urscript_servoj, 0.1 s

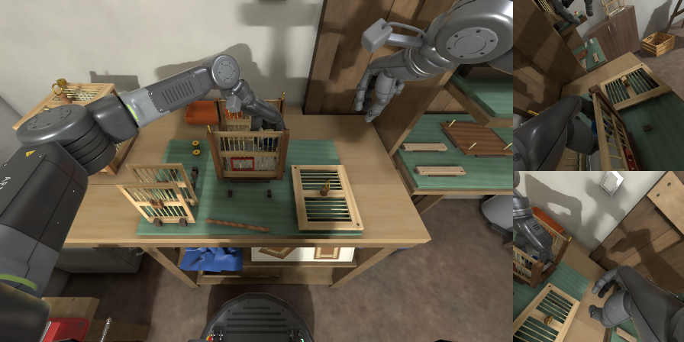R joints 113 59 -91 118 -103 81 -120, 460 -231 1123, 0 0 -100, 100 0 0, 20, tips 15 29 124, 24 64 125, 6 64 125, -10 40 66, -21 39 60. L joints 84 17 -82 68 107 -64 -33, 524 -30 968, -13 -3 -99, -18 98 0, 34, tips 14 -27 126, 22 -77 128, 3 -76 128, -10 -40 66, -21 -39 59. Torso joints 311. Base. Head 0 50. Camera 83 -2 1396, 62 0 -79, 0 -100 0
servoj([1.9776, 1.0305, -1.5895, 2.0555, -1.8064, 1.4140, -2.1000]) # right
rq_move(202) # right
set_thumb([0.015, 0.029, 0.124]) # right
set_index([0.024, 0.064, 0.125]) # right
set_middle([0.006, 0.064, 0.125]) # right
set_ring([-0.010, 0.040, 0.066]) # right
set_little([-0.021, 0.039, 0.060]) # right
servoj([1.4650, 0.3011, -1.4387, 1.1856, 1.8703, -1.1117, -0.5769]) # left
rq_move(164) # left
set_thumb([0.014, -0.027, 0.126]) # left
set_index([0.022, -0.077, 0.128]) # left
set_middle([0.003, -0.076, 0.128]) # left
set_ring([-0.010, -0.040, 0.066]) # left
set_little([-0.021, -0.039, 0.059]) # left
set_torso([0.311])
set_base([0.000, 0.000, 0.0000])
set_head([0.0013, 0.8740])

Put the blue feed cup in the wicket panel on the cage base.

rq_move(203) # right
set_thumb([0.015, 0.030, 0.124]) # right
set_middle([0.007, 0.064, 0.125]) # right
set_little([-0.022, 0.039, 0.060]) # right
rq_move(160) # left
set_thumb([0.014, -0.026, 0.126]) # left
set_index([0.022, -0.078, 0.128]) # left
set_middle([0.003, -0.077, 0.128]) # left
set_ring([-0.010, -0.040, 0.067]) # left
